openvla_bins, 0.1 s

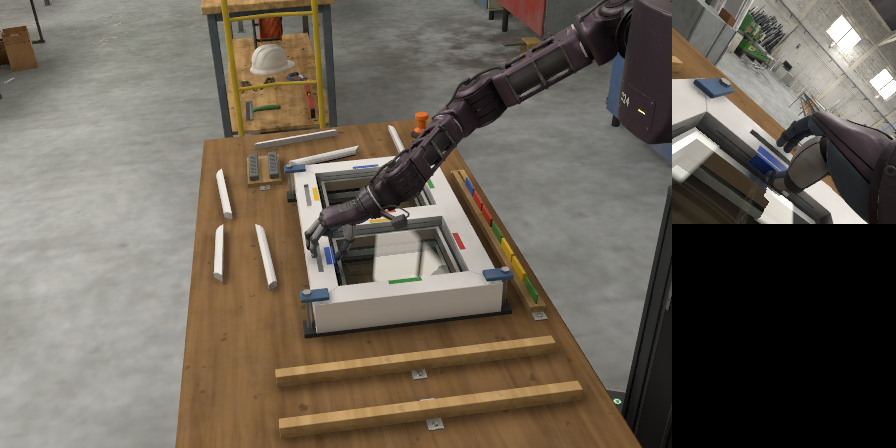R -19 55 1366, -30 84 46, -94 -20 -26, 33, tips 13 16 104, 20 62 105, 6 62 105, -8 34 55, -18 33 50. Base. Camera 1675, -5 -85 -52

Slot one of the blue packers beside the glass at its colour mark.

129 128 128 128 128 128 96 128 128 128 128 128 128 128 128 128 128 128 128 128 128 128 128 128 128
